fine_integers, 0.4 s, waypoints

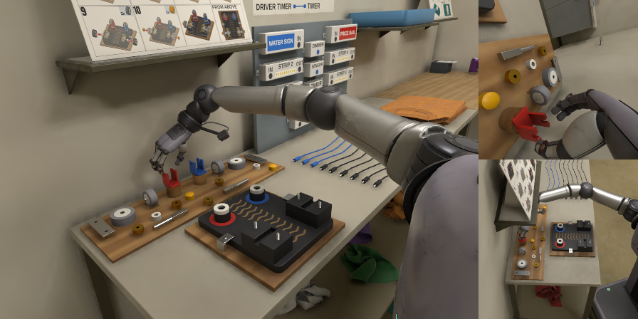R 656 -311 85, 40 -16 -90, 37 93 0, 41, tips 13 12 104, 20 66 105, 6 66 105, -8 34 55. Base. Camera 173 305 426, 38 -83 -40, -92 -40 -5
65568,-31123,8490,5071,26533,-1186,4108,1296,1245,10431,1979,6599,10510,561,6628,10530,-840,3406,5527,0,0,0

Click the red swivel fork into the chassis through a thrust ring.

65631,-31059,5054,4961,26562,-1149,4138,1284,1272,10420,1976,6605,10508,558,6637,10528,-838,3407,5461,-6,5,1
